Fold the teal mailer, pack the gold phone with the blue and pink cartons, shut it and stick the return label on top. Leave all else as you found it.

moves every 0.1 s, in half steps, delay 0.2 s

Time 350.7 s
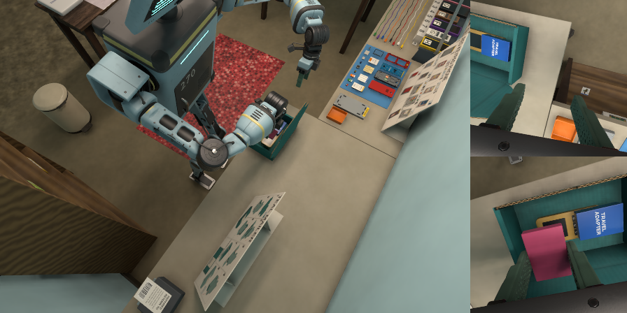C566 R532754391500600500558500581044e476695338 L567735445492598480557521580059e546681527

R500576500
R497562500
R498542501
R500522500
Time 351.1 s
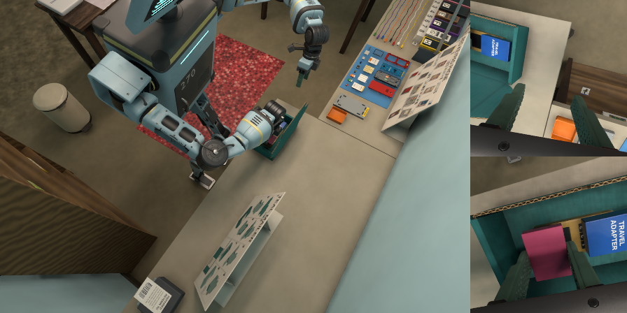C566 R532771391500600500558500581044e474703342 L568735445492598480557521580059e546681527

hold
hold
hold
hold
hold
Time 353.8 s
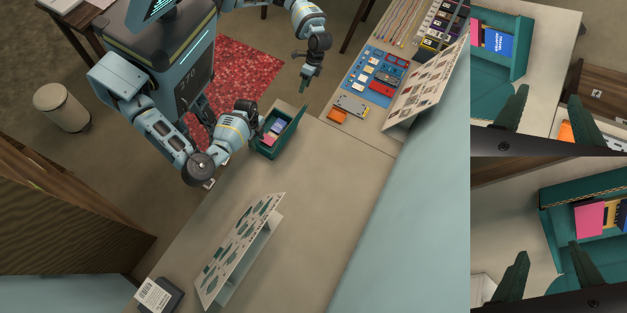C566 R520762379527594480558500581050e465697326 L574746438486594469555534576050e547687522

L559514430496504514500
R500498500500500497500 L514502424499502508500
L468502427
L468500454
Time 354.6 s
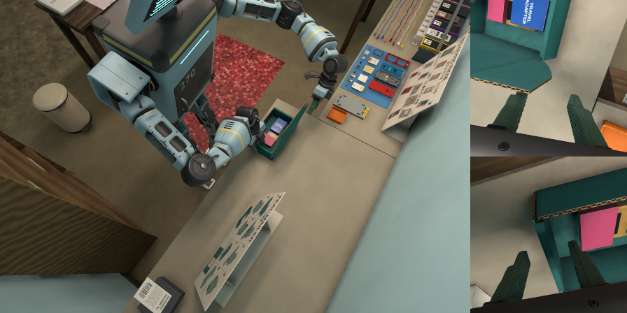C566 R522767378528594480558500581050e465699327 L579751418476591466553542574050e551692500

R500500500500500500460
R500500500500500500460
R500500500500500500471
hold
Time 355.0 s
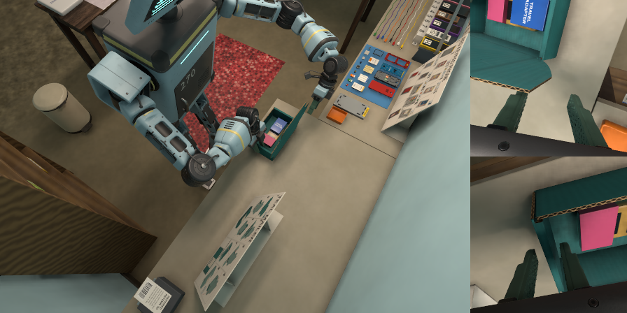C566 R522767378528594480558500581015e465699327 L579751418476591466553542574050e551692500

hold
L498500501
L490500516
L482502531497498497500
L473502536491492487500
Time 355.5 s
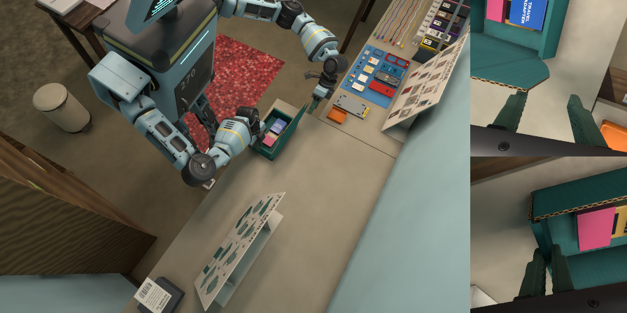C566 R522767378528594480558500581009e465699327 L579751418476591466553542574050e551692501

L465502530483488478500
L459500520481486475500e472492587
L453500507481486475500e475492572
L447500491483488480500
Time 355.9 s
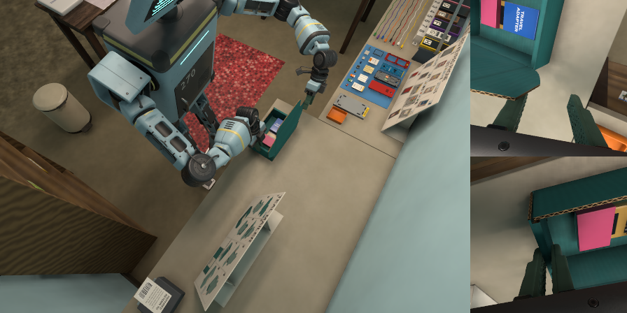C566 R522767378528594480558500582009e464699326 L573751425489590457553542574050e546692519

L446502478488492484500
L456498467495496485500
L467498462502498487500
L479498463507498486500
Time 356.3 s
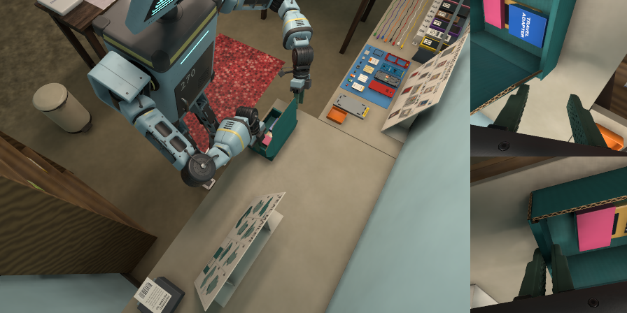C566 R521767378528594480558500582009e464699326 L562751423507585448553541574049e544693525

L482498460508498485500
L489498457509500487500
L503498461508500488500
L511498464506500492500
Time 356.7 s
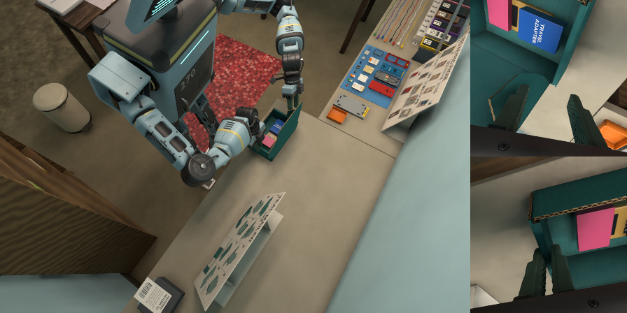C566 R521767378528594479559500581009e465699327 L558750416518586452555531577050e546696516

L515500468
L516500473
L516500481
L511500488
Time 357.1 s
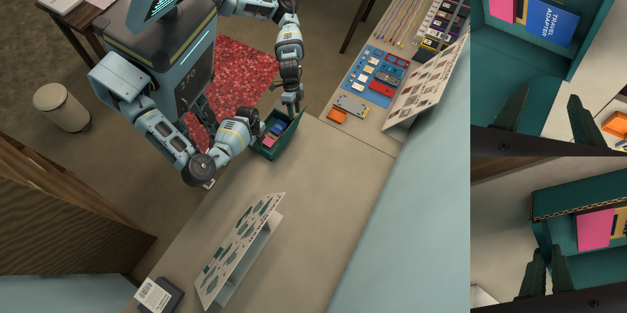C566 R522767378528594480559500581009e465700327 L561750409522587456556526578050e548697508

L502500499
L477500522501500502500
L453500546504500502500e493492538
L442504558507500499500e490490543
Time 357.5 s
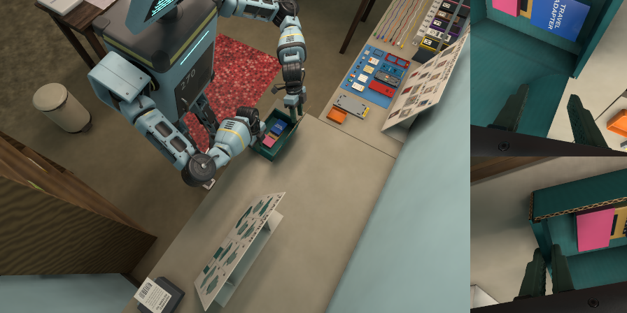C566 R522767378528594480559500581009e465700327 L561749407522587456557526578050e548697509

L443508563510500494500
L448520569516500481500
L455532568518498469500
L474548541515498471500
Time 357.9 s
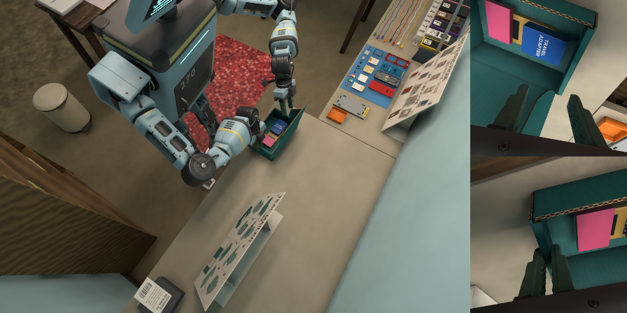C566 R522767378528594480558500581009e464699327 L549751420525589461557519580050e545696518

L495562512509498479500
L510568494
L515560487502500496500e497522481
L511534491
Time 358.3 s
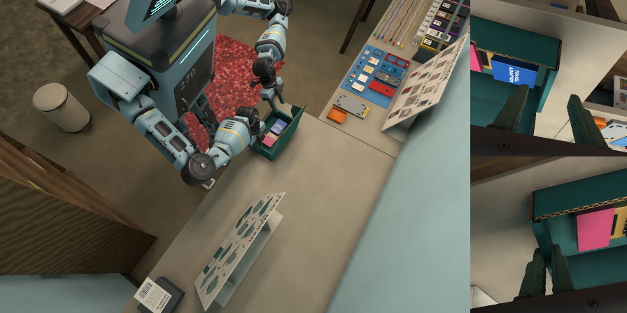C566 R522767378528594480559499581009e464699327 L545762427541586469558501581050e542704516

L505510496
hold
L500500500
R500500500498500501540 L500500500500500500460
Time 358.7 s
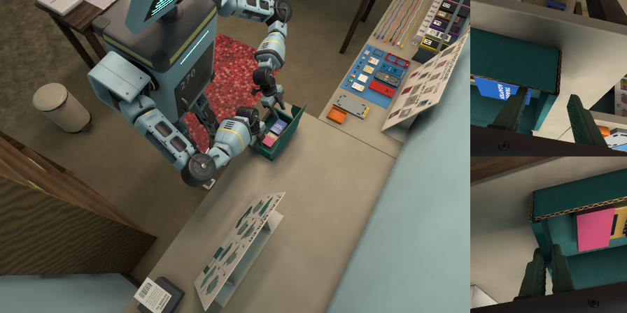C566 R522767378528594480558500581009e464699327 L547768426542585470558500581050e543705514

R500500500498500501540 L500502500500500500460
R500500500500500500540 L500500500500500500460
L500500500500500500472
hold
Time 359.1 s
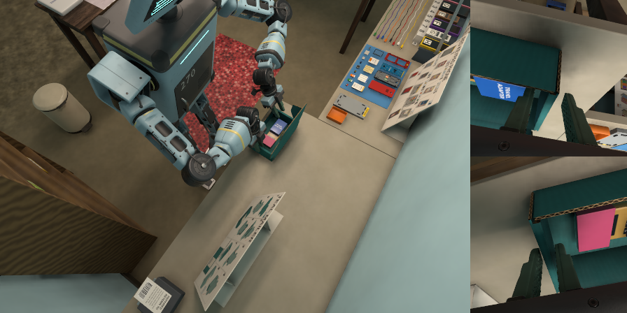C566 R522767378528594480558500581033e465699327 L547768426542585470558500581021e543705514

hold
R500494500
R497464500504500505500
R495434494511500509500
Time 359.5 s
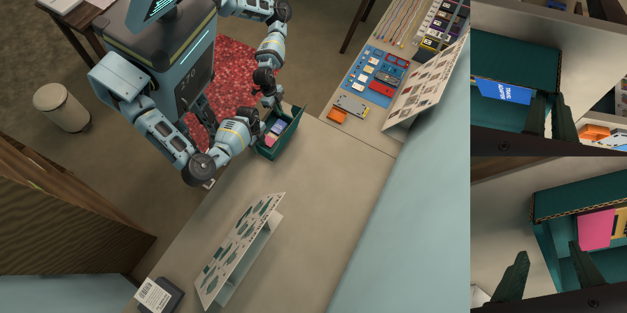C566 R522767378528594480558500581051e465699327 L547768426542585470558500581009e543705514

R481430469519498507500
R469442442530498501500
R466458421539498496500e387472413
R472470410543496495500
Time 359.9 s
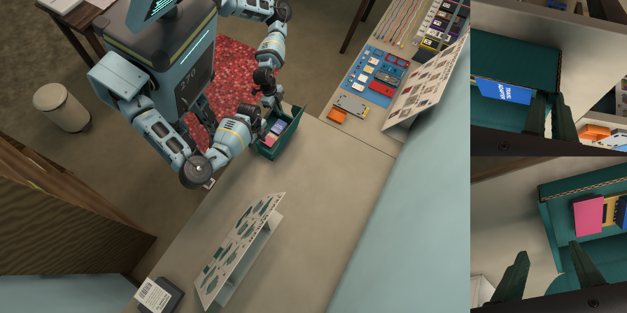C566 R519754374524597490558494581051e456693316 L547768426542585469559500581009e543705515

R498486409541496496500
R526496411538494498500 L500500500
R559504422530494501500
R580506446520496501500
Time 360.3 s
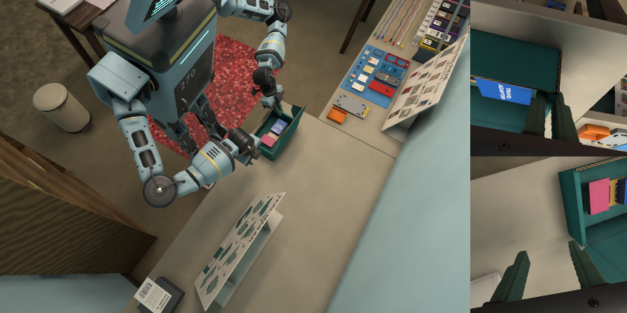C566 R516749355527594521555467577051e434690304 L547768426542585470558500581009e543705514

R581506504511496504500
R566504552e573506535
R522502553500500500500e533500517
R477500525496502495500
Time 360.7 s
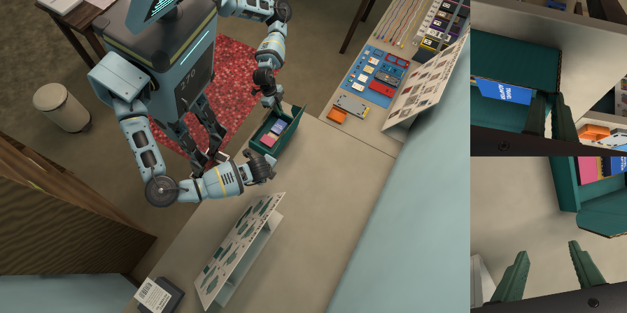C566 R532750349524591535553458574051e446692310 L547768425542585470558500581009e543705514

R458500515490508488500
R459502523483512478500
R468500536482514473500
R477500547482514473500
